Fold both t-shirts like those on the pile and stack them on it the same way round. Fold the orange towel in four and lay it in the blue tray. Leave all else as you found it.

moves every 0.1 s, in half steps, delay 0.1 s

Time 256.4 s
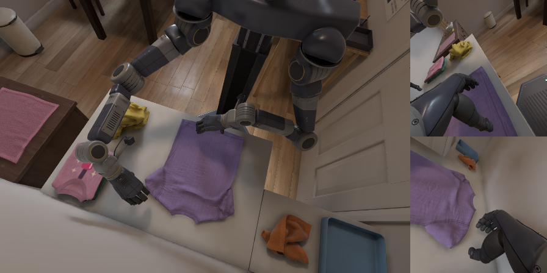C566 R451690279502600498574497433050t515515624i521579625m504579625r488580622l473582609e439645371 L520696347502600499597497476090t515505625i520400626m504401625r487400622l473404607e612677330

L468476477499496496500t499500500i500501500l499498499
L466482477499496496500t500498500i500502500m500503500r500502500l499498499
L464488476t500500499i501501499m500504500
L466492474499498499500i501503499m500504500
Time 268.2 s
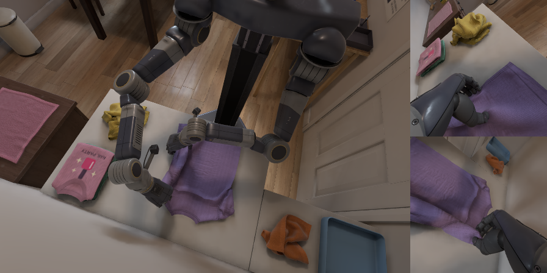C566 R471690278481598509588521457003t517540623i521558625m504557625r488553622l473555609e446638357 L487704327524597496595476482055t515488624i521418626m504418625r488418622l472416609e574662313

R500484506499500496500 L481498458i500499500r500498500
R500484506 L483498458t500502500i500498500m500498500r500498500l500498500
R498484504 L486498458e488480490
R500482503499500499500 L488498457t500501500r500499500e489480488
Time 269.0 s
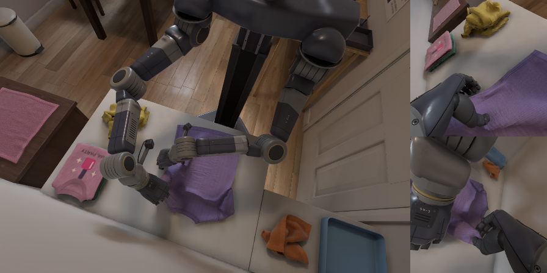C566 R470684279484598508588518457003t517540623i521558625m504557625r488553622l473555609e444637358 L481704308524597496595476482061t515491624i521415626m504415625r488415622l472412609e569656310

L503500500
hold
R501500501499500499500
hold
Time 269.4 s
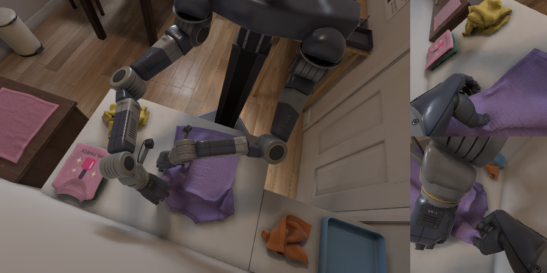C566 R470683279484598508588518457003t517540623i521558625m504557625r488553622l473555609e444637359 L481704308524597495595476482061t515491624i521415626m504415625r488415622l472412609e570656310

R501498501500500500500
hold
hold
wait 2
L499496496499498490500t500502500i500498500m500498500r500498500l501501501
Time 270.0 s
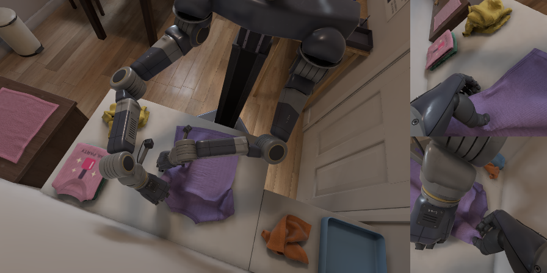C566 R470683279484598508588517456003t517540623i521558625m504557625r488553622l473555609e444637359 L481704308524597495595476482061t515491624i521415626m504415625r488415622l472412609e570656310

L498492491497496481500t500503500i500497500m500497500r500497500l500498500
L498490491494496478500l500498500
L505492490495498480500t500502500m500498500
L513492491497498481500i500499500r500499500l500499500
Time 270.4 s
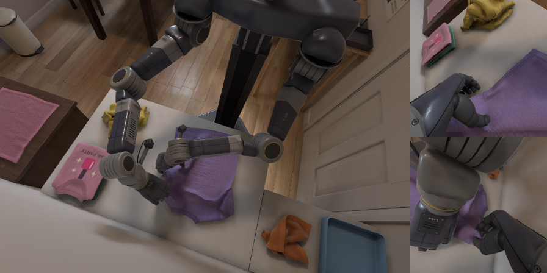C566 R470683279484598508588517456003t517540623i521558625m504557625r488553622l473555609e444637359 L481703306537593494592463485066t515494624i521413626m504412625r488412622l472410609e562650310

L520494490498498486500t500499500m500501500r500503500l500503500
L523498490498498491500t500494500i500502500m500502500r500506500l500506500
L524500491t500498500m500503500r500502500l500501500
L526500496t500497500m500501500r500503500l500502499
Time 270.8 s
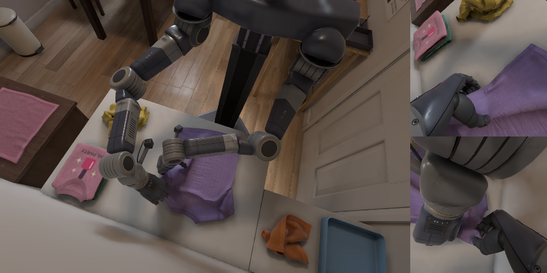C566 R470683279484598508588517456003t517540623i521558625m504557625r488553622l473555609e444637359 L485702303545589493588455488063t515491624i521413626m504413625r488416622l473415610e562649309

L524500497t500493500i500504500m500503500r500503500l500503499
L517500498t501491500i500505500r500504500
Lt500494500m500503500r500504500l500502500
Li500503500m500504500r500505500l500504500
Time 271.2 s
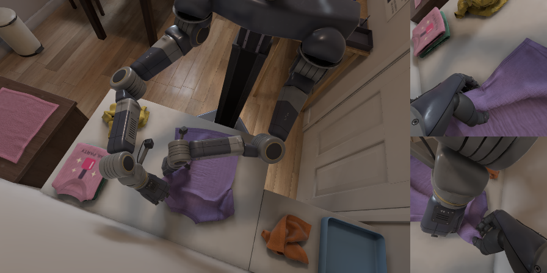C566 R470683279484598508588517456003t517540623i521558625m504557625r488553622l473555609e444637359 L489703303545589493588455488052t515484625i521418626m504416625r488419622l473418609e565650308

Li500503500m500504500r500505500l500505500
Lr500504500l500504500
Lm500502500r500503500l500503500
Li500501500m500502500r500503500
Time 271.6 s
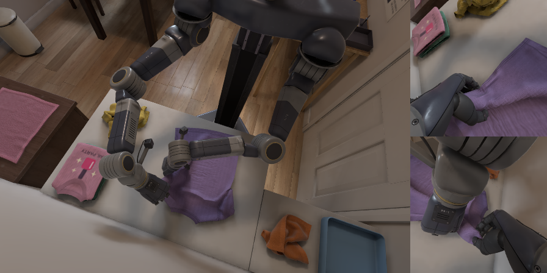C566 R470683279484598508588517456003t517540623i521558625m504557625r488553622l473555609e444637359 L489703303545589493588455487047t515483625i521421626m504421625r488425622l473424609e565650308

Li500501500l500502500
hold
R503500503 L505492506500498500500t500501500r500499500l500499500
R504504502 L509486513500494500500t500503500i500499500m500499500r500495500l500495500
R503504500501500501500e503494497 L512488522500492500500t500504500i500498500m500497500r500492500l500493500
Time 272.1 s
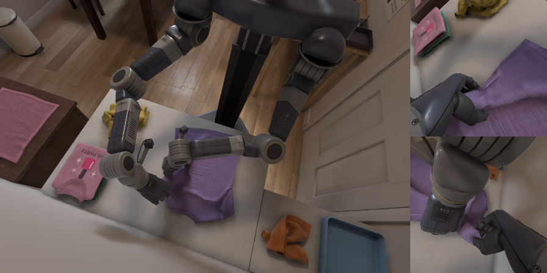C566 R470684279484598508588517456003t517540623i521558625m504557625r488553622l473555609e444637359 L489701304545589494588454489047t515484625i521421626m504422625r488425622l473423609e566650308

R503504500e503492494 L510492526500492500500m500498500
R504504502 L510496529500494500500
R504504502 L509498530500496500500r500500499
R503504500500500503500 L507498529500496500500e504502499
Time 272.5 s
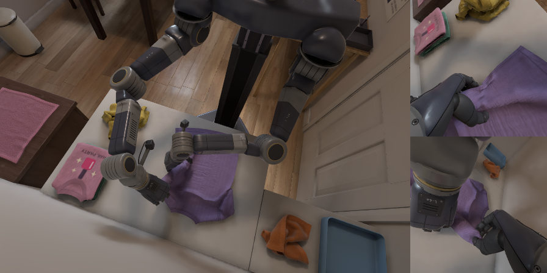C566 R470685279484598508588518457003t517540623i521558625m504557625r488553622l473555609e444636358 L491700310545589496589455493052t515487625i521420626m504420625r488419622l473418609e567652308

R503504500 L506498530500496500500t500499500i500501500m500501500r500501500
R506504500 L506498530500496500500
R504504502 L506498530501496501500r500502500l500502500
R503504500501500501500 L506498530t500499500i500501500m500501500r500501500l500501500
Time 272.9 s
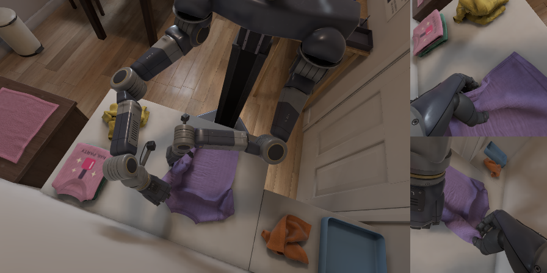C566 R471686278483598508588519457003t517540623i521558625m504557625r488553622l473555609e445637358 L492700316545589498589455496050t515486625i521421626m504421625r488421621l473418609e568654309

R503504500 L503500530r500502500l500502500
R503504500 L501502531t500495500i500503500m500501500r500505500l500506500
R501504501 L500502530t500498500i500502500m500501500r500501500l500501500
R501504501 L499502528t500496500i500503500m500502500r500504500l500504500
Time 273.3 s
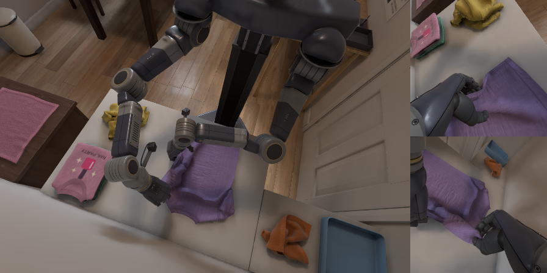C566 R471688278482598509588520457003t517540623i521558625m504557625r488553622l473555609e445637357 L492701322545589498589455496045t515483625i521423626m504422625r488424621l473422609e567655310

R503504500500500503500 L497502527t500501500i501500500m500501500r500498500l500498500
R504502502 L499502520i500499500
Li500499500
hold
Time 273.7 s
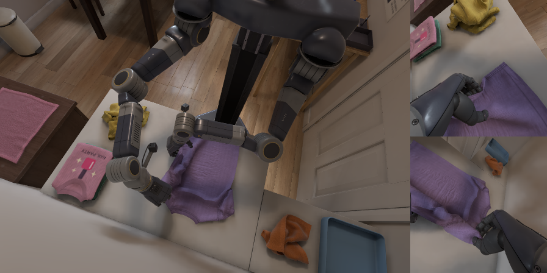C566 R471688278481598509588521457003t517540623i521558625m504557625r488553622l473555609e446637357 L491701326545589498589455496046t515484625i521423626m504423625r488422621l473421609e566656311

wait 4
R504498502
hold
hold
hold
R501498501 L501500513
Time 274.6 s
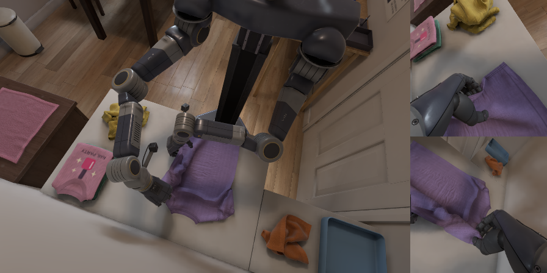C566 R471688278481598509588521457003t517540623i521558625m504557625r488553622l473555609e446637357 L491701326545589498589455496046t515484625i521423626m504423625r488422621l473421609e566656311

L500502521500498500500t500499500
L500504527
L500504527500498503500i500501500m500501500r500501500l500501500
L502504526
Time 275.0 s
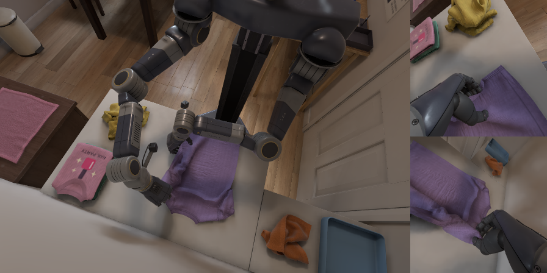C566 R471688278481598509588521457003t517540623i521558625m504557625r488553622l473555609e446637357 L491702331544590499590456497045t515483625i521423626m504423625r488423621l473421609e566657313

L503502527
L502502528500498503500
L500502527e497500503
L502502526
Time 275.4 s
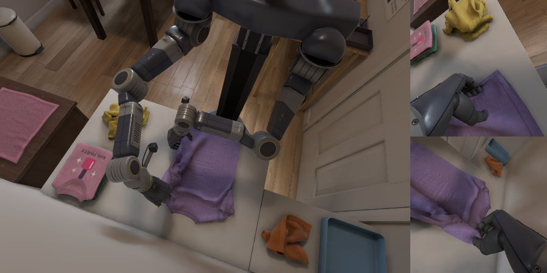C566 R471688278481598509588521457003t517540623i521558625m504557625r488553622l473555609e446637357 L490703337543590499590457498044t515483625i521424626m504424625r488423621l473421609e565658314

L502502526500500503500t500499500i500501500
L502502526500498503500
L503500527500498503500m500501500
L503500527
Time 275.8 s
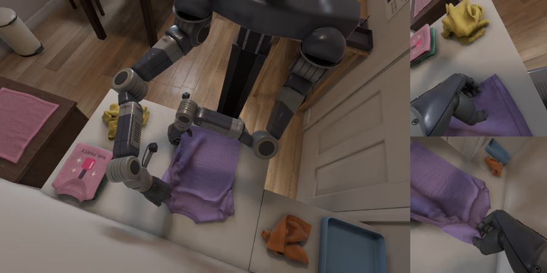C566 R471688278481598509588521457003t517540623i521558625m504557625r488553622l473555609e446637357 L490703342541591499591459499043t515482625i521424626m504424625r488423621l473421609e565659315

L502502526
L501500516501500501500
hold
L503498500
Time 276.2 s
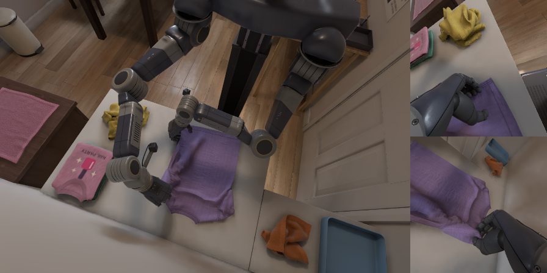C566 R471688278481598509588521457003t517540623i521558625m504557625r488553622l473555609e446637357 L490704346541591500591459499042t515482625i521425626m504425625r488423621l473421609e564660316

hold
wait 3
L501500499
hold
hold
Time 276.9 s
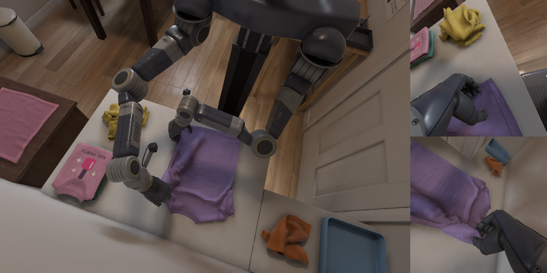C566 R471688278481598509588521457003t517540623i521558625m504557625r488553622l473555609e446637357 L490704345541591500591459499042t515482625i521425626m504425625r488423621l473421609e564660316

hold
L503482503498512507500i500499500m500499500
L504468504501526513500
L504472504504532513500
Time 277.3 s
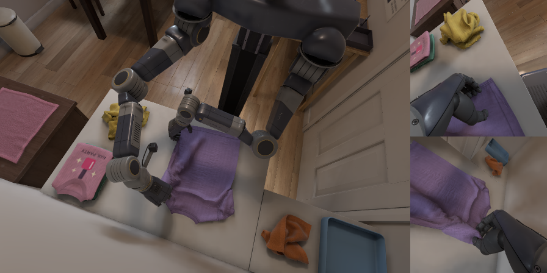C566 R471688278481598509588521457003t517540623i521558625m504557625r488553622l473555609e446637357 L490700346536593496593464491043t515482625i521424626m504424625r488423621l473421609e566660315

L501484504504532510500
L500492503504532507500
L500492503504534507500e509494489
L500494503504534507500e509494489
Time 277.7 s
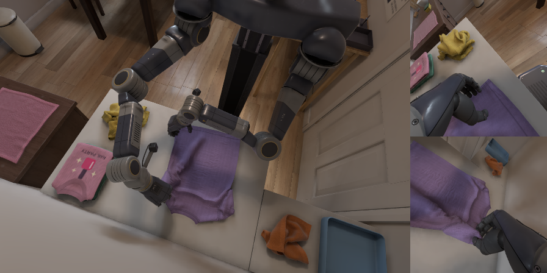C566 R471688278481598509588521457003t517540623i521558625m504557625r488553622l473555609e446637357 L490698346528595491589470466043t515482625i521424626m504424625r488423621l473421609e568659313

L500494503505534509500
L500496503505532506500
L500496503505532506500
L500496503504534507500
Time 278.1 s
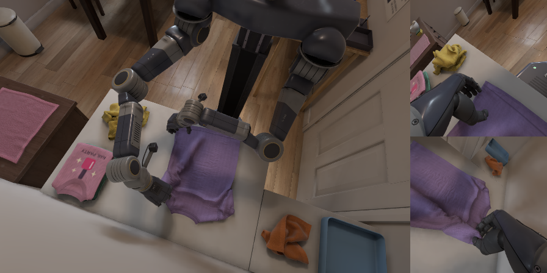C566 R471688278481598509588521457003t517540623i521558625m504557625r488553622l473555609e446637357 L489697346521597488579477444043t515482625i521424626m504424625r488423621l473421609e569659312

L499496501505534509500
L499496501505532509500
L500498503504532507500
L500498503505534506500
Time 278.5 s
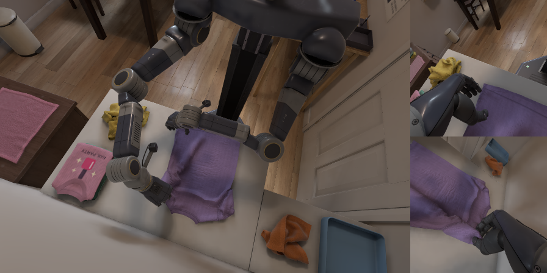C566 R471688278481598509588521457003t517540623i521558625m504557625r488553622l473555609e446637357 L488697346511599488564483425043t515482625i521424626m504424625r488423621l473421609e568659312

L500498503505534506500
L499500501504534504500
L497502503506534503500e482486498
L497504503507534502500
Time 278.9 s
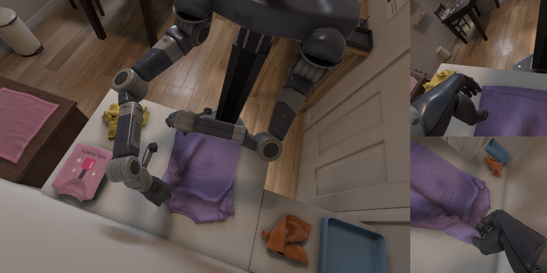C566 R471688278481598509588521457003t517540623i521558625m504557625r488553622l473555609e446637357 L487697347505599490543489410043t515482625i521424626m504424625r488423621l473421609e566657312

L499506501507534502500
L497508503507534502500
L497510503507532502500
L497512503507532502500
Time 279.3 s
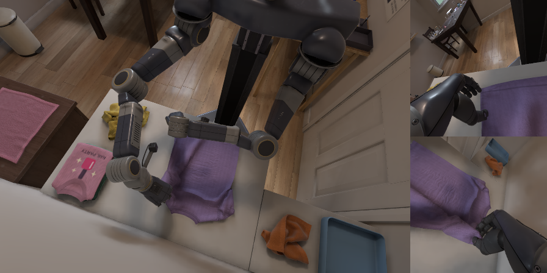C566 R471688278481598509588521457003t517540623i521558625m504557625r488553622l473555609e446637357 L486699347502600494519494402043t515482625i521424626m504424625r488423621l473421609e561655314

L497514503507534502500
L497514503507534502500
L496516501507532502500
L499522501503520500500
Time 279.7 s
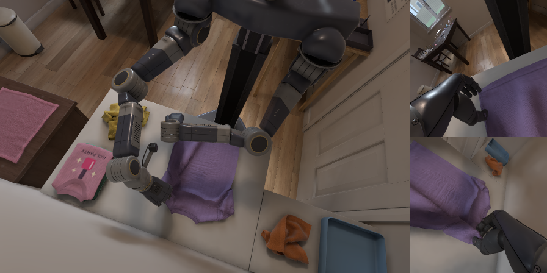C566 R471688278481598509588521457003t517540623i521558625m504557625r488553622l473555609e446637357 L484702348500600500494500400043t515482625i521424626m504424625r488423621l473421609e554653317

L501524501
L503522500
L503516500
L503510500
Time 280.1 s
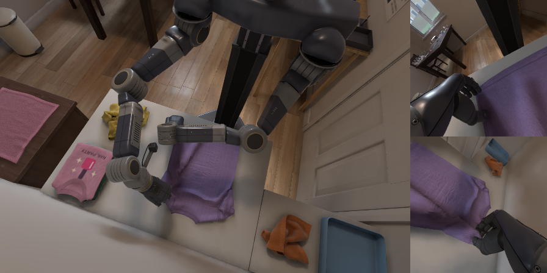C566 R471688278481598509588521457003t517540623i521558625m504557625r488553622l473555609e446637357 L484707348500600500491500400043t515482625i521424626m504424625r488423621l473421609e553654318

Lt500501500
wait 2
Lt500497500i500502500r500506500l500506500
Lt500492499i500504500m500502500
Lt501488498i500506499m500503499
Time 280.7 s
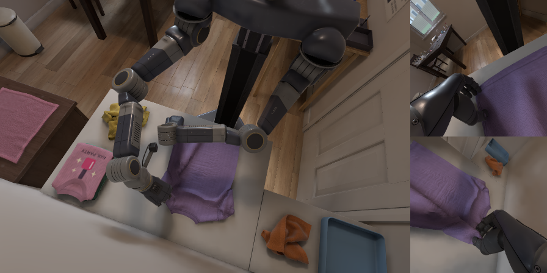C566 R471688278481598509588521457003t517540623i521558625m504557625r488553622l473555609e446637357 L484707348500600500491500400041t515480624i521424626m504424625r488428621l473426609e553654318

Lt501489498i500506499m500503499r500502500l500502500
Lt501492499i500506499m500504500r500503500l500502500
Ll500503500
Lt500496499i500505499m500503500r500503500l500503500
